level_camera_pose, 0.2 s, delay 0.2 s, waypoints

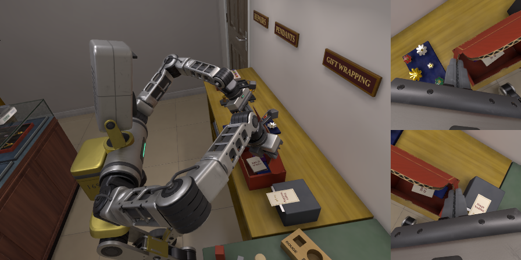R 180 550 550, 48 85 22, 69 -21 -70, 2. L 158 550 777, 50 86 -12, -56 22 -80, 2. Base. Camera 728, -9 60 80, 99 14 0
R545638388548585522569479430002 L539637444550586488444522420002 B500500500

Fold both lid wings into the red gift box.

R545638388547586520562483423000 L539638444550586490452518414000
